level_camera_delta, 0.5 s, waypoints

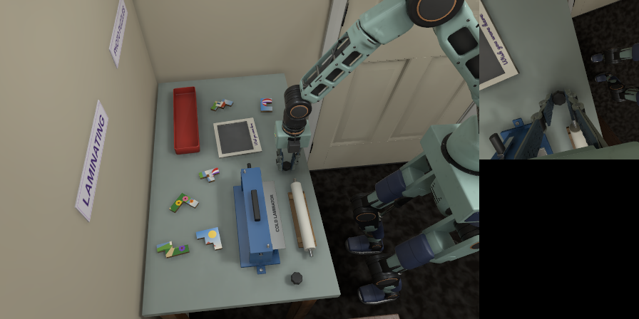R 132 896 614, -1 100 0, 100 1 4, 28. Base. Camera 925, -2 82 58, 100 2 0

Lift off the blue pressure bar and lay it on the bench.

R500500500500499500518 B500500500
